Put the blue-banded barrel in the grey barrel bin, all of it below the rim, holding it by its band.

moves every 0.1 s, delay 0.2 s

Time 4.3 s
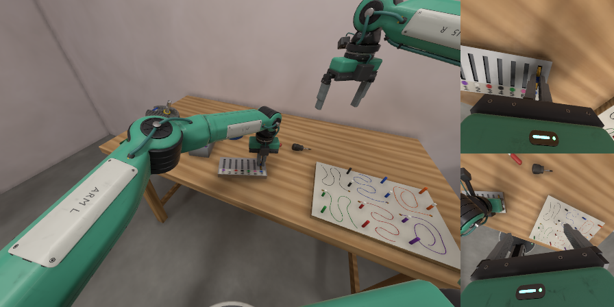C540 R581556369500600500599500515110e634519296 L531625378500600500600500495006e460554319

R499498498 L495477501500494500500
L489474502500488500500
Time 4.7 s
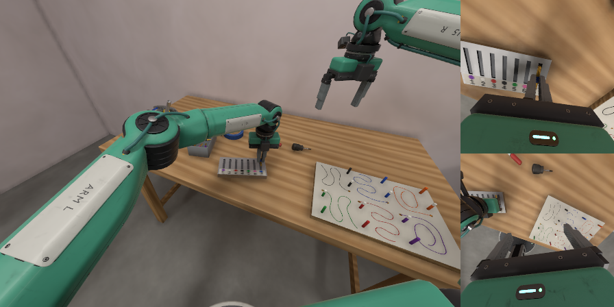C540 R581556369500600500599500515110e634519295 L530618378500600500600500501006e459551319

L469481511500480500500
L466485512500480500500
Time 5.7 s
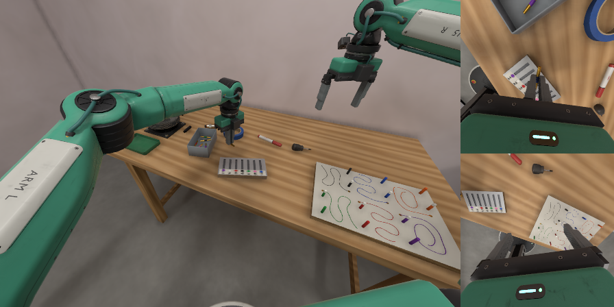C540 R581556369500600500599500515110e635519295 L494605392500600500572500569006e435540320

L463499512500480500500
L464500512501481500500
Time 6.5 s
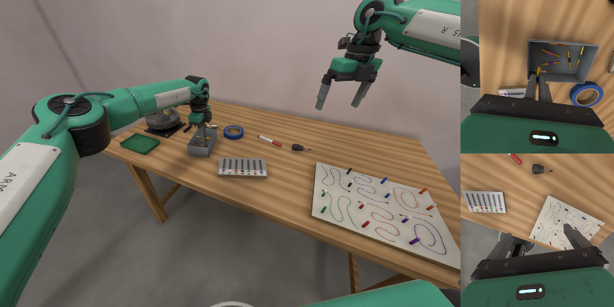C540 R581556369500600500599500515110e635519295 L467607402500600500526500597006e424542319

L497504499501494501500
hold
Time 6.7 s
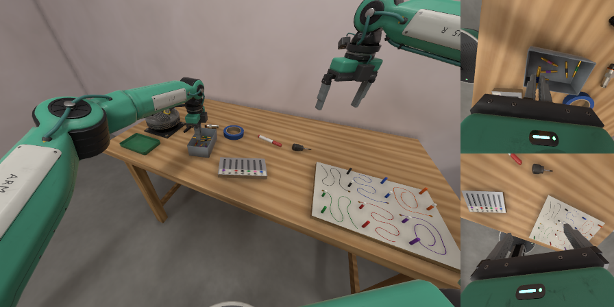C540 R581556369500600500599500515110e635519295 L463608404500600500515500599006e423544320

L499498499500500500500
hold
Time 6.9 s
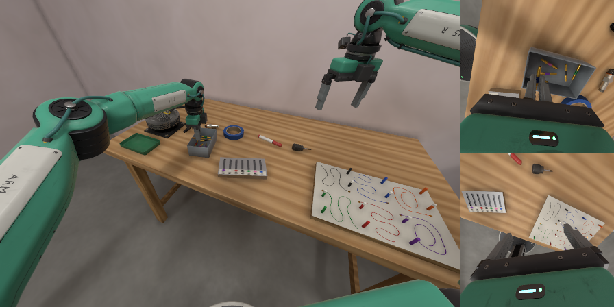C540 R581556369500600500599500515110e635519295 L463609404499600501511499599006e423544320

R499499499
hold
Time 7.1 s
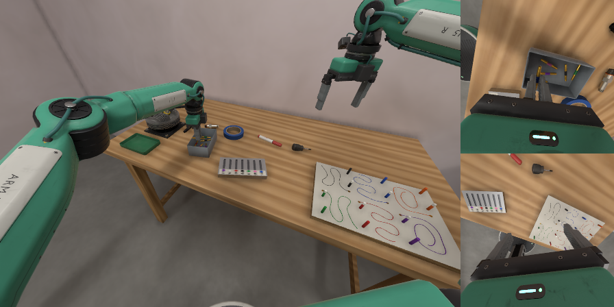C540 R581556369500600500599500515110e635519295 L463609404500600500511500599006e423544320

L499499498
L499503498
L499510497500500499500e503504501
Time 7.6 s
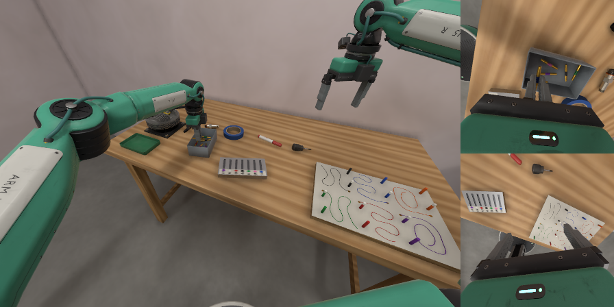C540 R581556369500600500599500515110e635519295 L463611404500600500512500599006e423545320

L500528498
L499527498
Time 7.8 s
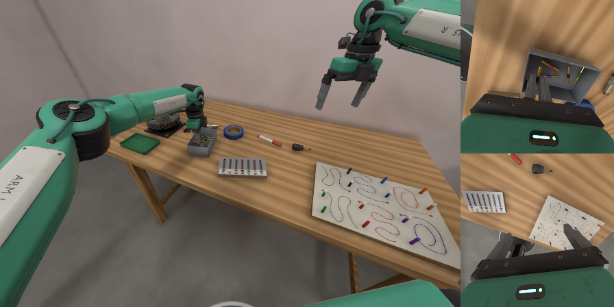C540 R581556369500600500599500515110e635519295 L463617403500600500512500599006e423547320

L499522498
L499515498
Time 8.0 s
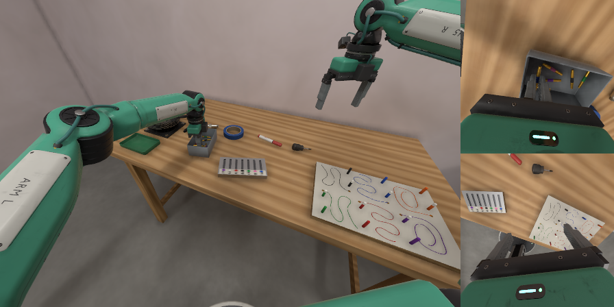C540 R581556369500600500599500515110e635519295 L463621403500600500512500599006e423549320

L499508499
hold
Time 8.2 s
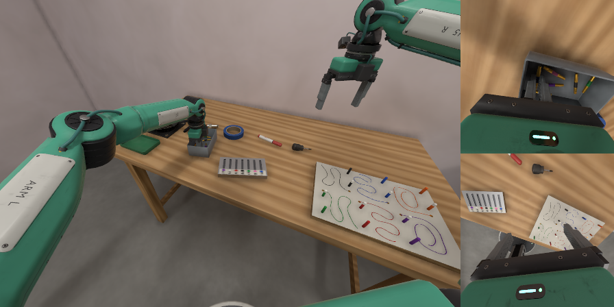C540 R581556369500600500599500515110e635519295 L463626403500600500512500599006e423552321

L500501498500500500510
L500499498500500500507
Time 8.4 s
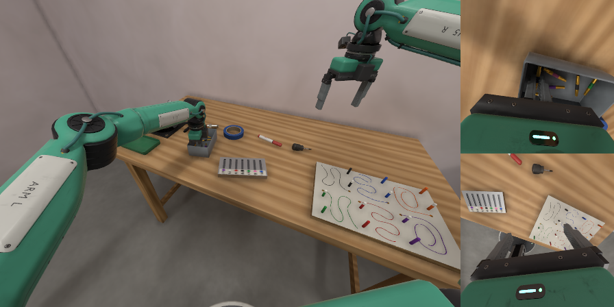C540 R581556369500600500599500515110e635519295 L463627403500600500512500599006e423553321

hold
L499499499
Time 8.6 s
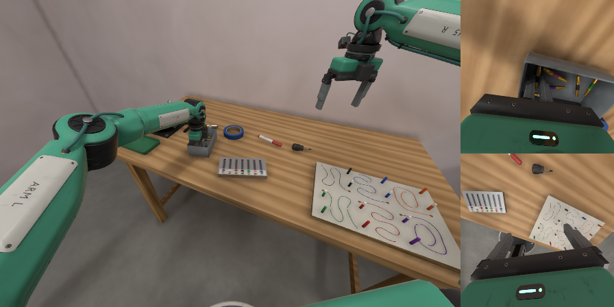C540 R581556369500600500599500515110e635519295 L463628403500600500512500599014e423553321

hold
hold
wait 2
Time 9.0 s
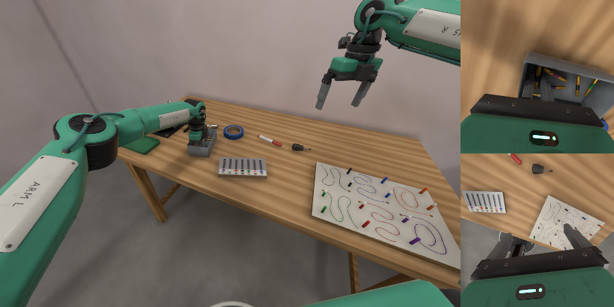C540 R581556369500600500599500515110e635519295 L463628403500600500512500599013e424553321

hold
L498498497
L498497497
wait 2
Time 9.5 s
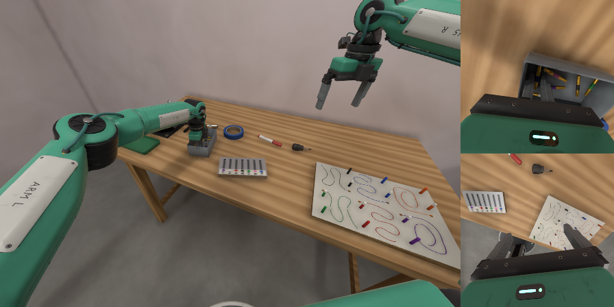C540 R581556369500600500599500515110e635519295 L463627403500600500512500599013e423553321

hold
L499487498
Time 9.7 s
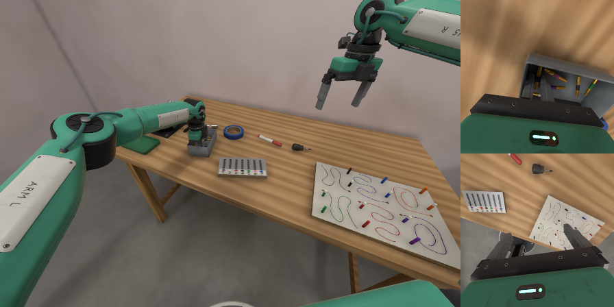C540 R581556369500600500599500515110e635519295 L463627403500600500512500599013e423553321

L499473498
L499457499
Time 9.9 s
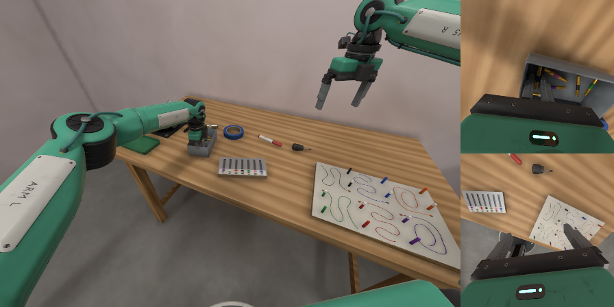C540 R581556369500600500599500515110e635519295 L463626403500600500512500599013e423552320

L500448498
L499444495
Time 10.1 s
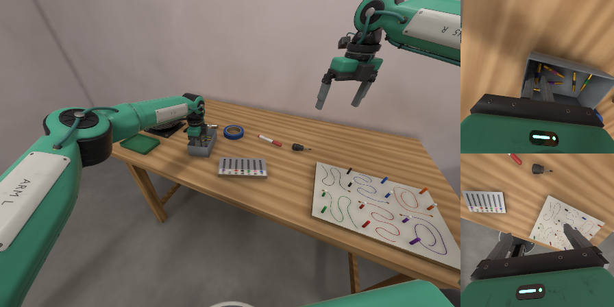C540 R581556369500600500599500515110e635519295 L463620403500600500512500599013e422550320

L498446490500500500540
L497453486500500500540
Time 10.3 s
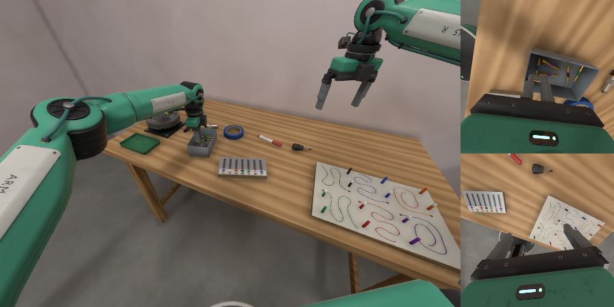C540 R581556369500600500599500515110e635519295 L463606402500600500512500599013e421541319

L496463483500500500540
L497476485500500500540
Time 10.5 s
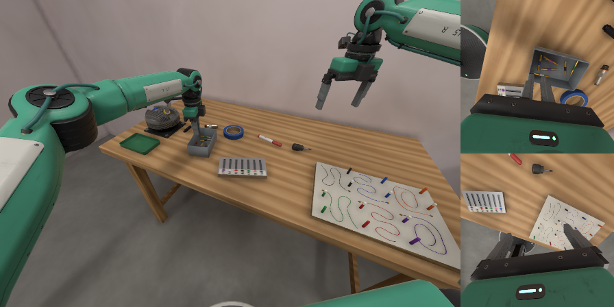C540 R581556369500600500599500515110e635519295 L462595400500600500512500599036e419535317

L498486489500500500540e496489496
L499494493499500500534
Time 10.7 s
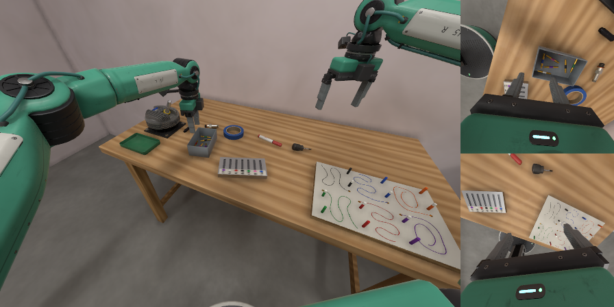C540 R581556369500600500599500515110e635519295 L462590397500600501512499599075e416531315

hold
hold
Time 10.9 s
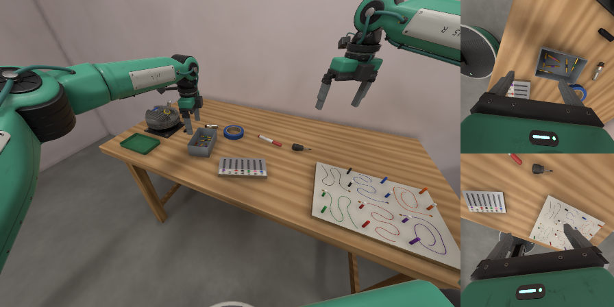C540 R581556369500600500599500515110e635519295 L462589396500600501512499599105e415530315

L499499499
hold
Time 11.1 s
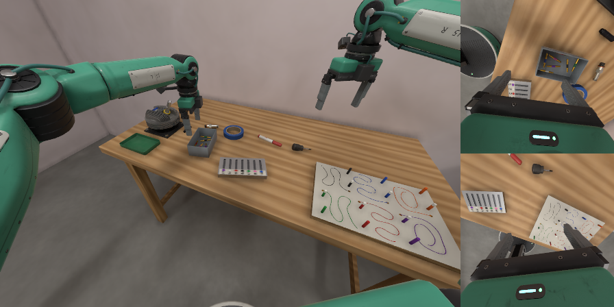C540 R581556369500600500599500515110e635519295 L462589395500600500512500599109e415529314

hold
hold
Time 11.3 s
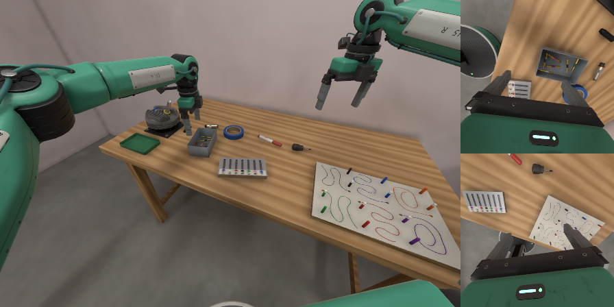C540 R581556369500600500599500515110e635519295 L462588395500600500512500599109e415529314

hold
hold
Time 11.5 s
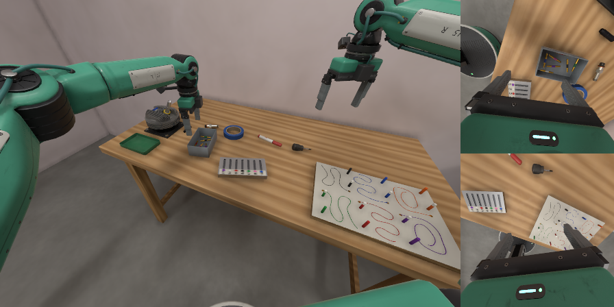C540 R581556369500600500599500515110e635519295 L462588395500600500512500599109e415529314

hold
hold
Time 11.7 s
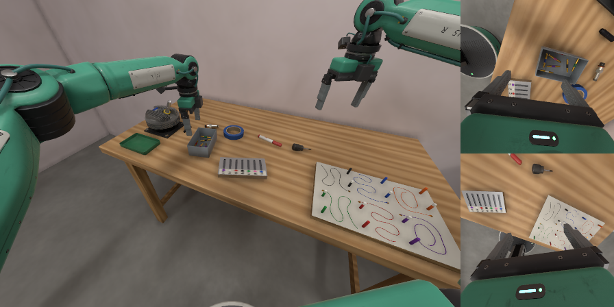C540 R581556369500600500599500515110e635519295 L462588395500600500512500599109e415529314

done
